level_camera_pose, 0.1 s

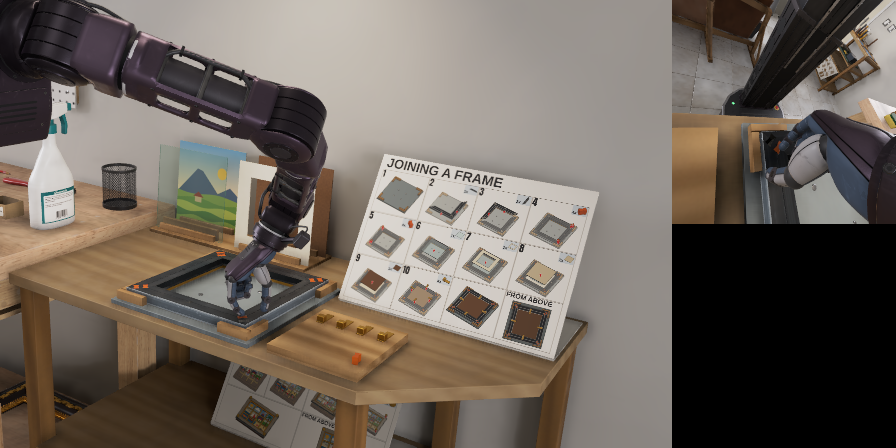R -114 550 1265, 16 99 5, -94 17 -29, 16, tips 13 18 105, 13 56 104, 5 36 62, -8 34 56, -18 33 50. Base. Camera 585, 2 29 96, 100 -6 0
R472637566516599505406517471016t500500500i500500500m500500500r500500500l500500500 B500500500

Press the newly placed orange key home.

R472639566517598505406517471018t500499500i499505502
